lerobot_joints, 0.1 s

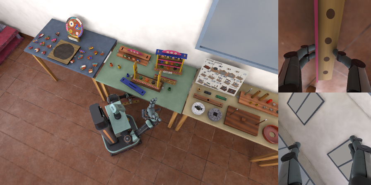R joints 103 -10 102 -35 -40 -76, 320 -259 1369, 22 -31 93, 15 95 28, 126, tips 0 -75 146, 12 74 147, -12 74 147. L joints -12 25 74 28 -62 70, 303 427 62, 0 0 -100, -22 -98 0, 43, tips 0 30 145, 12 -30 146, -12 -30 146. Torso joints 205. Base. Camera 61 -634 2553, 15 41 -90, 92 -39 -3
{"right_j1.pos": 103.0, "right_j2.pos": -10.0, "right_j3.pos": 101.8, "right_j4.pos": -35.3, "right_j5.pos": -40.5, "right_j6.pos": -76.0, "right_grip.pos": 100, "right_thumb_x.pos": 0.0, "right_thumb_y.pos": -74.9, "right_thumb_z.pos": 145.6, "right_index_x.pos": 11.5, "right_index_y.pos": 73.7, "right_index_z.pos": 146.7, "right_middle_x.pos": -11.5, "right_middle_y.pos": 73.7, "right_middle_z.pos": 146.7, "left_j1.pos": -12.5, "left_j2.pos": 25.4, "left_j3.pos": 73.6, "left_j4.pos": 28.0, "left_j5.pos": -62.5, "left_j6.pos": 69.5, "left_grip.pos": 34, "left_thumb_x.pos": 0.0, "left_thumb_y.pos": 30.1, "left_thumb_z.pos": 144.7, "left_index_x.pos": 11.5, "left_index_y.pos": -29.9, "left_index_z.pos": 145.9, "left_middle_x.pos": -11.5, "left_middle_y.pos": -29.9, "left_middle_z.pos": 145.8, "t1.pos": 204.7, "forward.pos": 0.0, "left.pos": 0.0, "turn_left.pos": 0.0}

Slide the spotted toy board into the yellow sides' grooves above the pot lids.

{"right_j1.pos": 103.0, "right_j2.pos": -10.0, "right_j3.pos": 101.8, "right_j4.pos": -35.3, "right_j5.pos": -40.5, "right_j6.pos": -76.0, "right_grip.pos": 100, "right_thumb_x.pos": 0.0, "right_thumb_y.pos": -74.9, "right_thumb_z.pos": 145.6, "right_index_x.pos": 11.5, "right_index_y.pos": 73.6, "right_index_z.pos": 146.8, "right_middle_x.pos": -11.5, "right_middle_y.pos": 73.6, "right_middle_z.pos": 146.8, "left_j1.pos": -20.4, "left_j2.pos": 26.4, "left_j3.pos": 81.3, "left_j4.pos": 28.5, "left_j5.pos": -62.2, "left_j6.pos": 70.0, "left_grip.pos": 23, "left_thumb_x.pos": 0.0, "left_thumb_y.pos": 6.1, "left_thumb_z.pos": 136.6, "left_index_x.pos": 11.5, "left_index_y.pos": -12.8, "left_index_z.pos": 141.5, "left_middle_x.pos": -11.5, "left_middle_y.pos": -12.8, "left_middle_z.pos": 141.4, "t1.pos": 204.7, "forward.pos": 0.0, "left.pos": 0.0, "turn_left.pos": 0.0}
